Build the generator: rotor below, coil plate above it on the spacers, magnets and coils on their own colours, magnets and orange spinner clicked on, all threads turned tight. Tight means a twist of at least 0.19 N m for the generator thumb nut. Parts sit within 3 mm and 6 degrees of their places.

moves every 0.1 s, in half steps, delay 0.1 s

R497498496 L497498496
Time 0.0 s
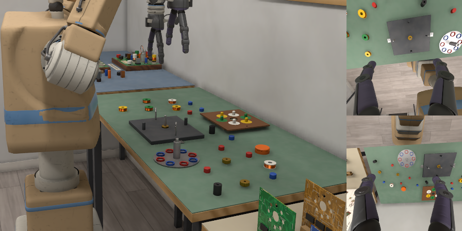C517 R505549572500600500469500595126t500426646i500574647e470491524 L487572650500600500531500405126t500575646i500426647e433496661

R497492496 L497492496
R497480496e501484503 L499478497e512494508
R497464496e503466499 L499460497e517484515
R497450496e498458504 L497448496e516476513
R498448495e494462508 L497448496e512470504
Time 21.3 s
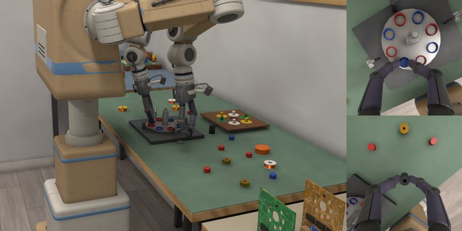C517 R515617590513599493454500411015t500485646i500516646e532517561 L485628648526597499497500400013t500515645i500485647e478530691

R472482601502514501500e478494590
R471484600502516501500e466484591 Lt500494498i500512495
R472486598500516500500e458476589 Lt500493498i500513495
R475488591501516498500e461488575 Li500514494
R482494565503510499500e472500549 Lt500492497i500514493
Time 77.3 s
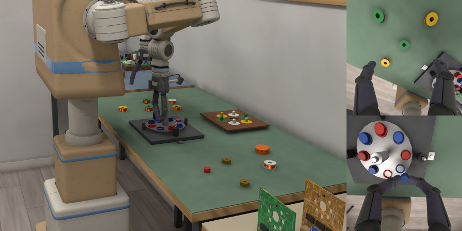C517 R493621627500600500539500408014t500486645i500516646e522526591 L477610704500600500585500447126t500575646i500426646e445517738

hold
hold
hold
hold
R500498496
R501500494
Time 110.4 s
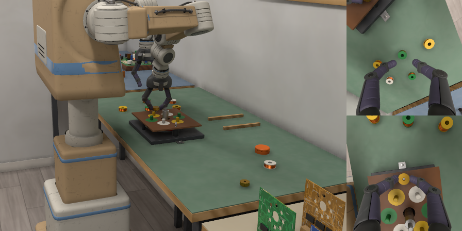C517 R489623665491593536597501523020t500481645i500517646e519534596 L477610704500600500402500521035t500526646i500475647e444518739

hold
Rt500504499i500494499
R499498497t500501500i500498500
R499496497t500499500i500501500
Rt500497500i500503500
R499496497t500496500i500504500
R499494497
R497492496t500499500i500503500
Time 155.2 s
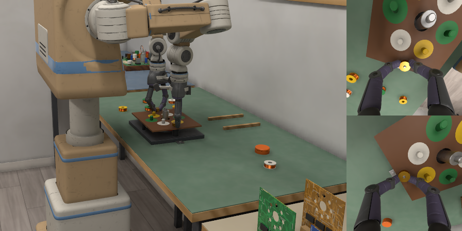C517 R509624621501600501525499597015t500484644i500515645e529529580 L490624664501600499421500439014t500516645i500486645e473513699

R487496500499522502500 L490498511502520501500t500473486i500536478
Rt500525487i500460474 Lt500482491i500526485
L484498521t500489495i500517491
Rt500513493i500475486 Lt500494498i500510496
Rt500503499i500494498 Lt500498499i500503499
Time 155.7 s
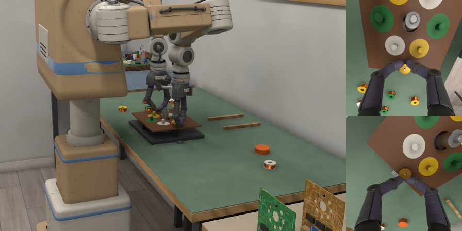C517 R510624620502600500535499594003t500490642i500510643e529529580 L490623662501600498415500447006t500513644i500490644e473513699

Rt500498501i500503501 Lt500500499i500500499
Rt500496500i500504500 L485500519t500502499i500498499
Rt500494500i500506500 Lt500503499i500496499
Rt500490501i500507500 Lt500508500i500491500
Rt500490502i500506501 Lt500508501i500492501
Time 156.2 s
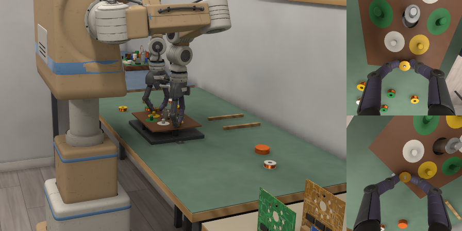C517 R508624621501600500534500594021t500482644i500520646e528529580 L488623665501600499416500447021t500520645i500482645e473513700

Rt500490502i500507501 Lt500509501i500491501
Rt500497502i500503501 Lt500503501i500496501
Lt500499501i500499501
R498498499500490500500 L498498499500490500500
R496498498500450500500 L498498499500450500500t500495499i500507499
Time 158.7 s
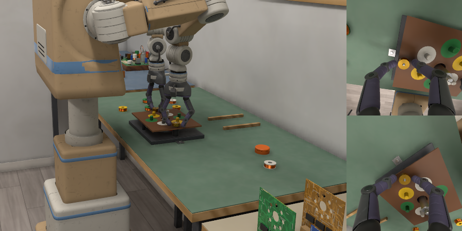C517 R507624622499600500403499524033t500475645i500525646e526521582 L488624665501600500562499422032t500524646i500476647e473521705

hold
L497500501502500501500t500494500i500506500
Lt500499500i500502500
Ri500499500 Lt500493497i500512495
L496500500500508500500t500483492i500527487
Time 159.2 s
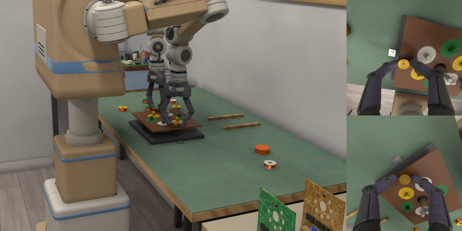C517 R508623622500600500403500524033t500475646i500525647e526521583 L489624665501600500562500422023t500520646i500480647e473521705

L497500501500542500500t500473486i500540476
L498498499500574500500t500472485i500542474
L498498499500558500500t500472485
Rt500499500 L496496498500522500500
hold
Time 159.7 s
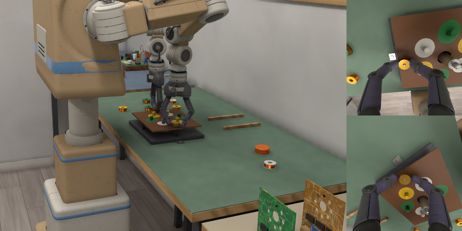C517 R508623622500600500403500524032t500475646i500524647e526521583 L488624665500600500529500404018t500518645i500483646e473520705

L498498499
Rt500505500i500495500 Lt500478490i500533483
R496498500 Lt500492497i500512496
Ri500495500 Lt500501500i500499500
Rt500505500i500495500 Lt500503500i500497500
Rt500506498i500490497 Lt500504500i500497500
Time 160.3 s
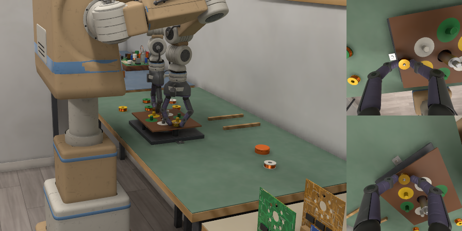C517 R507623622500600500403500524024t500480646i500520647e526521583 L488624665500600500529500404021t500519645i500481646e473520705

Rt500518492i500474488
R498500499500506500500t500528485i500460476
R498498499500542500500t500529484i500458473 Lt500502500i500499500
R498498499500574500500t500529485e505512496
R497496501501556498500i500459474
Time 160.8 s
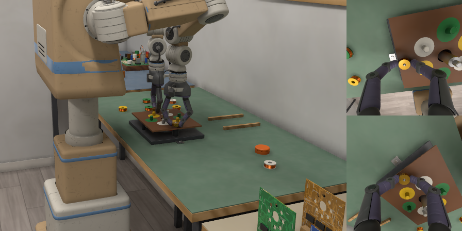C517 R507624622500600500407500537017t500483645i500517646e527522582 L488624665500600500528500404027t500522645i500479646e473520705

Li500499500
R498498499500504500500 Lt500500501i500498500
hold
Rt500522490i500467483 Lt500501501
Rt500508497i500488496
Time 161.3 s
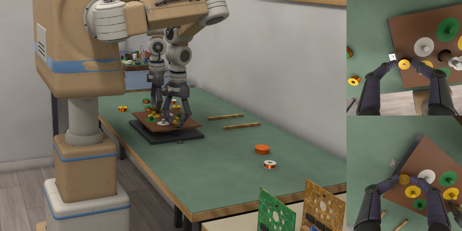C517 R507624622500600500419500558019t500482645i500517646e527523582 L488624665500600500528499404030t500523645i500477646e473520705

Rt500499500i500501500
Rt500497500i500503500
Rt500496500i500504500
Ri500502500
Ri500502500
Rt500500499
R496494498t500501500 L498496499
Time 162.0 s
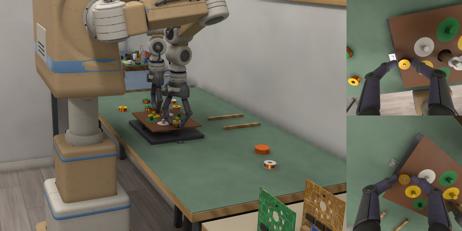C517 R507624622500600500419500559026t500478645i500521646e527523582 L488624665500600499528499404030t500523645i500477646e473520705

R499484497 L496484500
R504470493500498500500t500494501i500507501 L490472506t500507500i500494500
R518464482500492500500t500490501i500509501 L475466526499492502500t500508500i500492500
R535466471500482500500i500509501 L458470546497484505500e468476553
R548480460500472500500 L443486563495478509500e458486568
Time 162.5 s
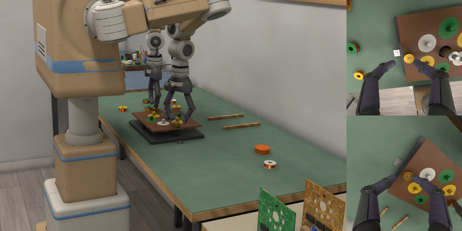C517 R512617618500600500415500553041t500471646i500529647e528518576 L484618670499600498534499406044t500531646i500470646e469515711

R556494453500466500500t500498500i500503500 L435502572494474511500
R563502449500466500500t500499500e512492447 L434512574494474512500
R566506446498464499500t500499500 L434514576494474512500
R566508446499464497500 L431514577496474512500e424532585
R564508446501464498500 L432516575496474512500e412548583
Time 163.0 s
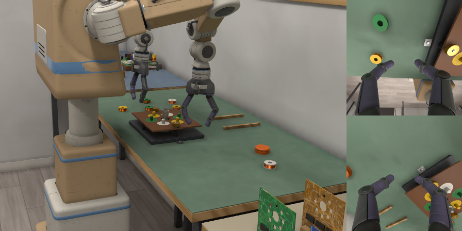C517 R529618605500600500403500523047t500468646i500531647e532516561 L466621691490599491556498417046t500532646i500469646e451518734

R564508446500464500500e508516446 L437520569494474511500e412546569
R565506444500464500500e508520450 L445522559494478511500e420540551
R567506445501464498500e505522455 L465522538499488506500e451536529
R568508443501462498500e502522461 L480522521e480532512
R568508443498462499500e503526463 L492512507
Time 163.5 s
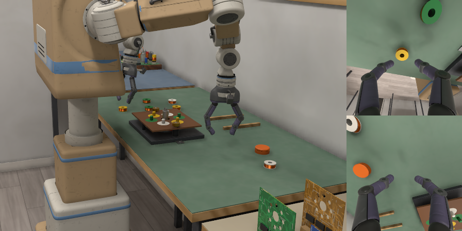C517 R548621590499600501401499489047t500468646i500531647e534520547 L453627704485598486568499427046t500532646i500469646e433529747

R567508445499464497500e502526474
R568508443501464498500e501526476
R567506445501462498500e501526485
R563506447499462497500e502526496
R561506448499464497500e502522505
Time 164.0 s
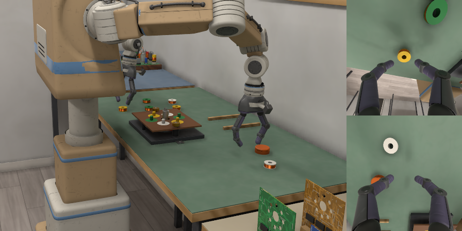C517 R565623577499600501409500459047t500468646i500531647e534526541 L453628704485598486568500427046t500532646i500469646e433530747

R554508453501466498500e503520511
R544510464501470498500e505520516
R532514474499480497500e506524519 L498498499500498500500
R518514482
R508504493
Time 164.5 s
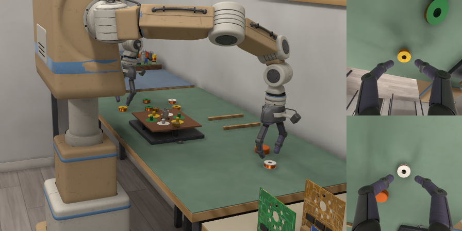C517 R578627567500600500422500438047t500468646i500531647e535532543 L453627704485598486569500427046t500532646i500469646e433530747

L498498499
hold
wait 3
R496496498
R495496497
hold
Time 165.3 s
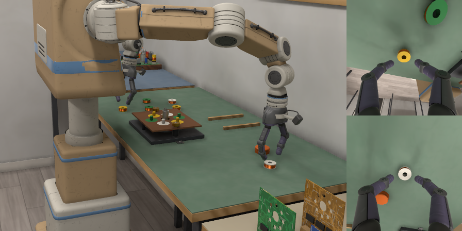C517 R578628566500600500421500438047t500468646i500531647e535532543 L453628704485598486569500427046t500532646i500469646e433530747

hold
hold
R496512500 L496512498
R496526500t500505500i500495500 L496526498t500496500i500505500
R496530500 L498532499
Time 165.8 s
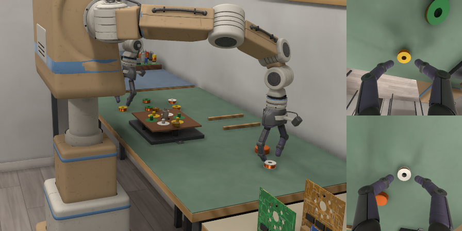C517 R578631566500600500421500438045t500469646i500531647e535534543 L453631704485598486569500427045t500531646i500469646e434532747

R496528500500500500500i500495500 L498528499t500496500
R496516500t500505500i500495500 L496516498t500496500i500504500
Rt500505500i500495500 Lt500496500i500504500
R498496499i500495500 Lt500496500i500504500
Rt500501500i500499500 Lt500496500i500501500
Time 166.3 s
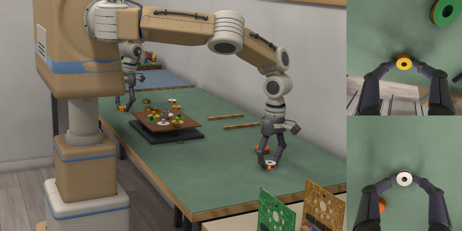C517 R578635566500600500421500438033t500476646i500525647e535537545 L453635704485598486569500427034t500525646i500475647e434534746

Rt500505498i500491497 Lt500496499i500506498
Rt500510497i500484495 Lt500492498i500514496
Rt500513495i500480492 Lt500488496i500521493
Ri500481493 Li500519494
Rt500514495i500481493 L498496499t500486496i500519494
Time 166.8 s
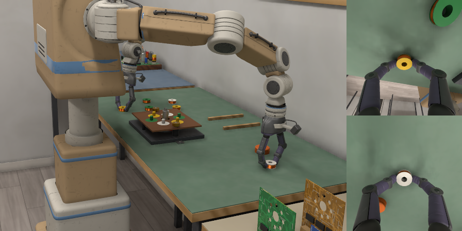C517 R578635567500600500421500438029t500477645i500523646e535537545 L453635704485598486569500427030t500524646i500477646e434534746

Rt500513496 L502486496
L506472489
L518464473500492500500
L531460458500484500500
L543464443500474500500
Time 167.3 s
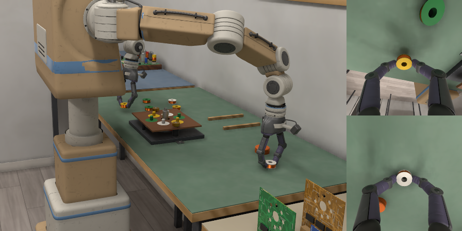C517 R578635567500600500421500438029t500477645i500523646e535537545 L457628699486598485573500432030t500523646i500477646e438531744

L550468434500468500500
L554470427500466500500
L558470422500466500500
L559472420500466500500
L558472422498466499500
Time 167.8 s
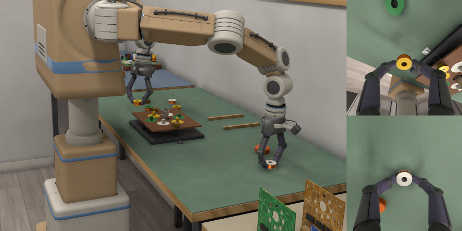C517 R578635566500600500421500438029t500477645i500523646e535537545 L473621679491598482590501457030t500523646i500477646e455529733

L556472423498466499500
L558472424498466499500
L558472424501466498500
L558472422501466498500
L558472422498466499500
